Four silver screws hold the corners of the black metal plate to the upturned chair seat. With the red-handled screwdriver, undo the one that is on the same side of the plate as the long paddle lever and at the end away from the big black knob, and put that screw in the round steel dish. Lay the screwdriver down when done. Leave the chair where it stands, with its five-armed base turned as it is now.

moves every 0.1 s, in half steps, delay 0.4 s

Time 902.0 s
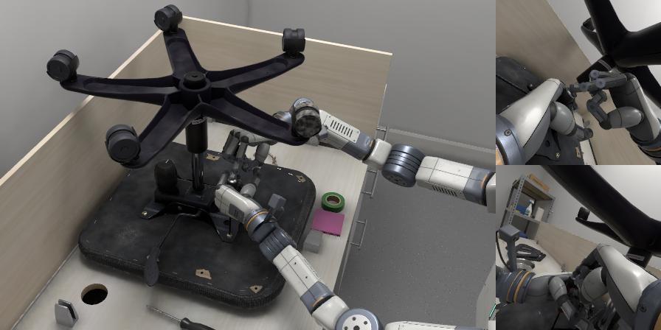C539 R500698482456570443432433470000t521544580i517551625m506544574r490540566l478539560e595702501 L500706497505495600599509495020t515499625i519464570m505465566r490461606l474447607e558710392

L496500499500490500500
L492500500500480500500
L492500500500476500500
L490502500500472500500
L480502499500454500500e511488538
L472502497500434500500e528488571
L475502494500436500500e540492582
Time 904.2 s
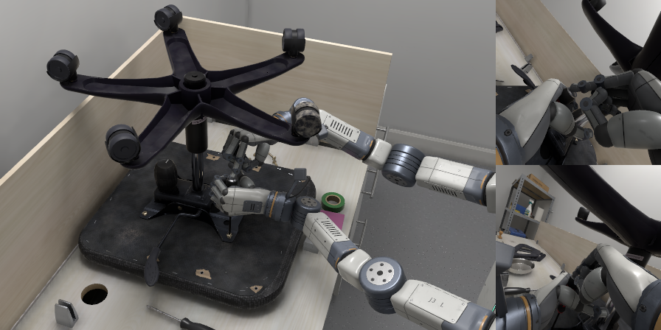C539 R500698482456570443432433470000t521544580i517550625m506544574r490540566l478539560e595702501 L489706494439495579578509562022t515501625i518465574m505464575r490461606l474447607e570704416

Lt500501500
Ri499504501 Lt500500499
Lt500499500
hold
Ri499503500
L502500500500502500500t500501500
Ri500502500 L505500503500516500500t500501500
L511498507500532500500
L517498506500550500500
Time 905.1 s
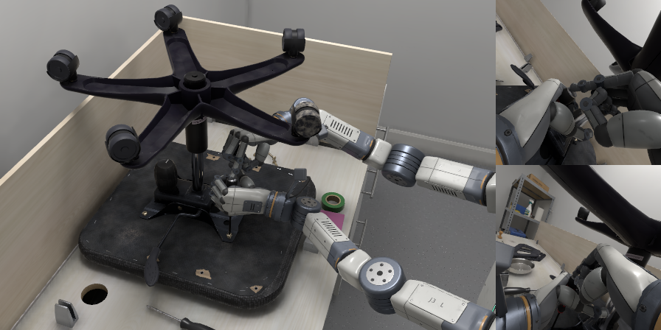C539 R500698482456570443432433470000t521544580i517551625m506544574r490540566l478539560e595702501 L489706494439495579579509561019t515499624i519466574m505465574r490461606l474447607e570704416

L525498506500568500500t500499500
L526500504500564500500t500501500
L518502500500544500500t499500500e482496456
L515502499500532500500t500499500e487494476
L511500498500526502500t500499500e494500484
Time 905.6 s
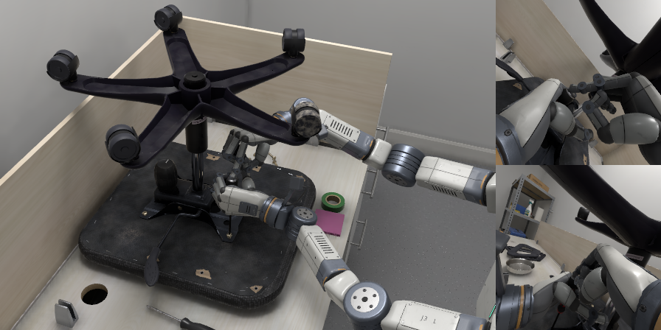C539 R500698482456570443432433470000t521544580i517550625m506544574r490540566l478539560e595702501 L495705497471495596595509529020t515500624i519466574m505465574r490461606l474447607e559708399

Ri499503500 L509500498500524500500e496504491
Ri499503500 L504502499500516498500t500501500
Ri499503500
Ri499503500 Lt500500499
Lt500499500
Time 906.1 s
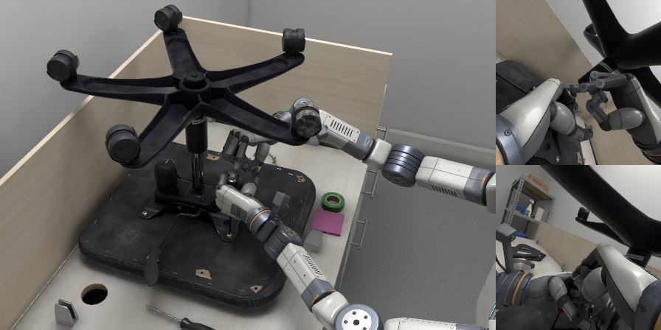C539 R500698482456570443432433470000t521544580i517550625m506544574r490540566l478539560e595702501 L500705497503495600600510498019t515500624i519466574m505465574r490461606l474447607e556707391

Li500499497m500499496
Lt500500501m500499494
Lt500501500i500499497
Lt500500499i500498497m500498496
Ri499503500 Lt500500499m500498497
Ri499503500 Li501498497m500498497
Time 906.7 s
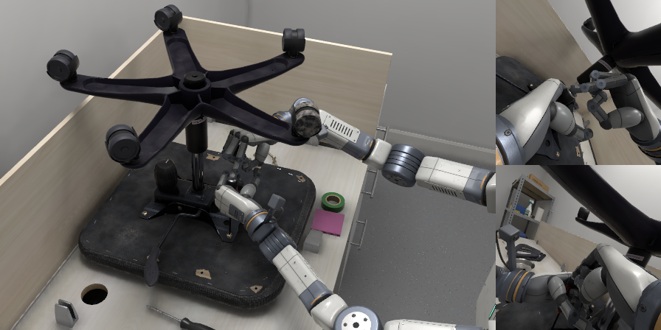C539 R500698482456570443432433470000t521544580i517550625m506544574r490540566l478539560e595702501 L500706496505494600599509495020t515500625i519465571m505464570r490461606l474447607e556708391

Ri499503500 Li501498497m501498497
Ri499503500 Lt500499500m501497497
Li500498498
Lt500500501i500498498
Li500498498m499497499l500501500
Ri499501500 Li500498498
L500500500t500502500i500498498m498496499l500501499
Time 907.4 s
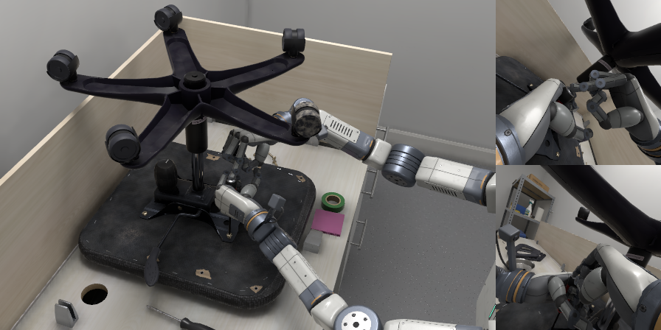C539 R500698482456570443432433470000t521544580i517551626m506544574r490540566l478539560e595702501 L500706497505494600599509495022t515499624i520461566m506462565r490461606l474447607e556708391

L500500500500500502500t500500499
L496500499500490502500i500498497
Ri500500499 L492500500500480500500
L489500502500474500500
L485500501500466500500
L476500498500446500500
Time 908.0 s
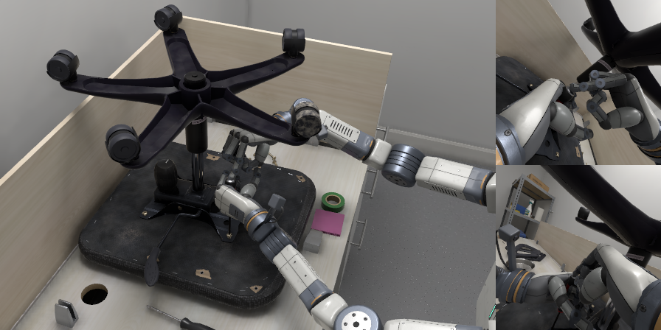C539 R500698482456570443432433470000t521544580i517552626m506544574r490540566l478539560e595702501 L500706497505494600599509496025t515501625i520460565m505460565r490461606l474448606e557708392

L472502495500434500500
L477504494498440500500
L481504493498452500500
L485502492500464500500
L493502496500480502500
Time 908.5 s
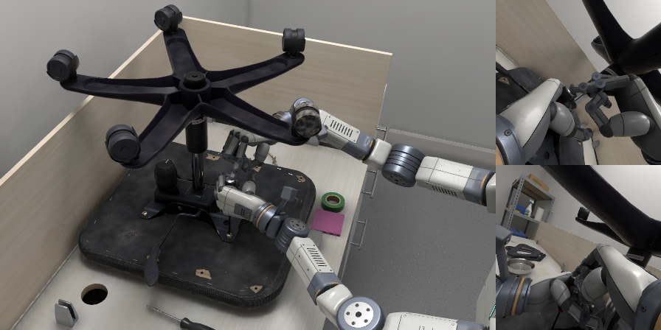C539 R500698482456570443432433470000t521544580i517550625m506544574r490540566l478539560e595702501 L495705497474494596596509526024t515500624i520460565m504460565r490461606l474448606e559707398

hold
Ri499503500
Lt500501500i501498498m502499498l501499501
Li500502503m501501505l502499501
Ri499503500 Lt500499500m501499507
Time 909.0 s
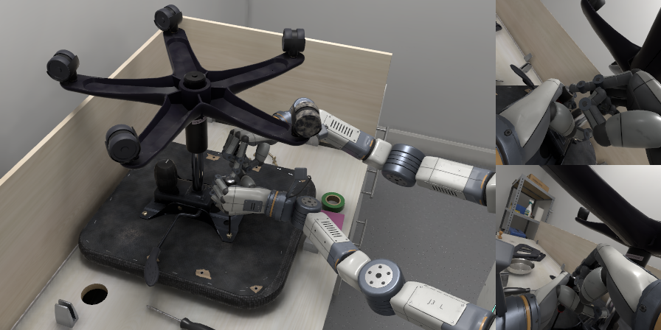C539 R500698482456570443432433470000t521544580i517549625m506544574r490540566l478539560e595702501 L489706494439495579578509561024t515500624i520460565m504460565r490461606l474448606e570704416

Ri499504500 L500502500t500499501i500501504m499499508l502499501
Li499501504m498499508l501500500
Lt500501500m498501505
Lt500503500i499502502m499503502l500501499
Lt500501500i499503501m500504499
Ri499504501 Lt500499500i500504499m501503498
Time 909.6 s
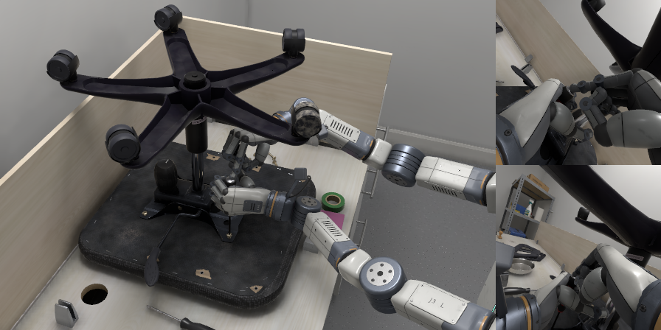C539 R500698482456570443432433470000t521544580i517549625m506544574r490540566l478539560e595702501 L489706494438495579578510562024t515500624i520461568m505460571r490461606l475447608e570704416

Li500505499
Ri499506501 Lt499502500i501504500
Ri499505501 Lt500502500i501503502m500500499
Lt500499500i501500505
Li500497506
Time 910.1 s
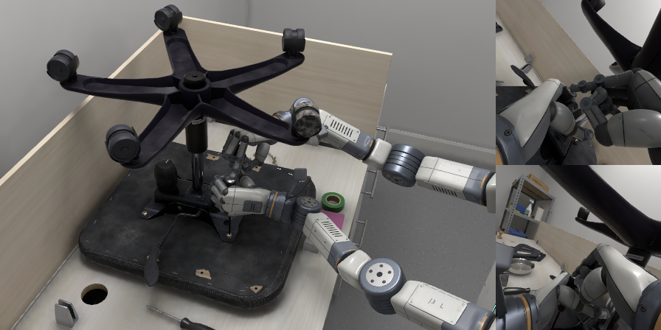C539 R500698482456570443432433470000t521544580i517550625m506544574r490540566l478539560e595702501 L489706494439495579578510562021t515501625i519465572m504464575r490461606l474448607e570704416

L501500502502506500500t500498500i499496504
L507498506502522500500t500501500i499495502
L513498505500538500500t500501500i499497499
L521498505500556500500i500500497e444510408
Ri499502500 L527498507500568500500t500499500i500503495
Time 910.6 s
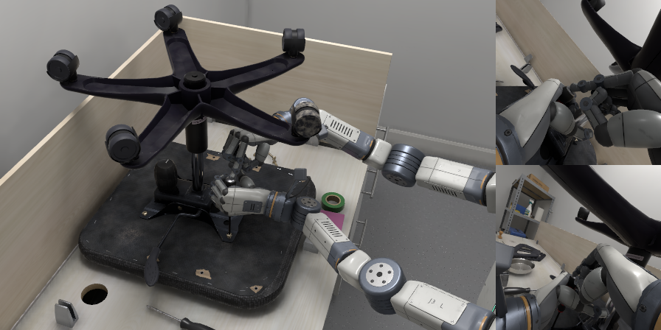C539 R500698482456570443432433470000t521544580i517551625m506544574r490540566l478539560e595702501 L490706495440494580579510560019t515499625i520466577m504464574r490461606l474448607e570705415

Ri499503500 L524500504500558500500i501504495
L518502502498540500500t500501500i501504496
L514502501500528500500t500501500i502504497
L510500500500526500500t500500499i501502499e497504487
Ri499505501 L508502500500522500500i500500501e498500493
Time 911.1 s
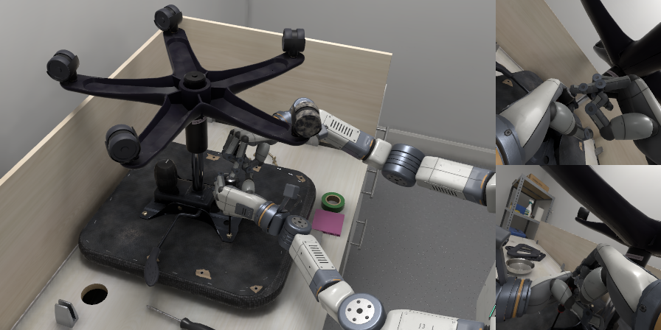C539 R500698482456570443432433470000t521544580i517550625m506544574r490540566l478539560e595702501 L497705496484494598598509517019t515500625i519466573m504464574r490461606l474448607e558707395

Lt500499500i498496504e499500498
Li498496504
Ri499505501 L500500500500500500500i498495503
Li499496500m501500499
Li500499497m501500495
